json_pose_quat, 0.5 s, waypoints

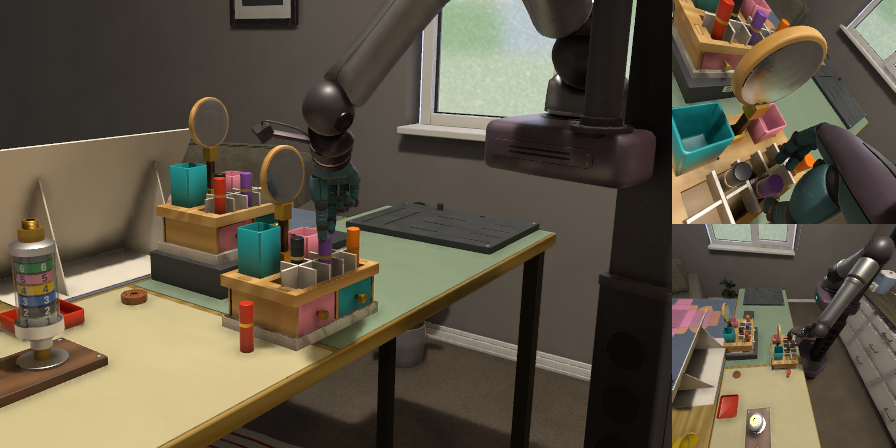R 282 389 154, 0 0 -100, 71 -71 0, 40, tips 16 19 124, 24 74 126, 6 74 125, -10 41 66, -21 40 59. Base. Camera -610 1138 452, 73 -64 -24, -65 -76 1
{"arm": {"position": [0.282, 0.389, 0.154], "rotation": [0.000, 0.924, 0.382, 0.001], "gripper": 0.040, "thumb": [0.016, 0.019, 0.124], "index": [0.024, 0.074, 0.126], "middle": [0.006, 0.074, 0.125], "ring": [-0.010, 0.041, 0.066], "little": [-0.021, 0.040, 0.059]}, "base": [0.000, 0.000, 0.000]}

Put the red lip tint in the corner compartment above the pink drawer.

{"arm": {"position": [0.282, 0.389, 0.133], "gripper": 0.022, "thumb": [0.015, 0.027, 0.125], "index": [0.024, 0.062, 0.126], "middle": [0.006, 0.065, 0.125], "little": [-0.022, 0.040, 0.058]}}
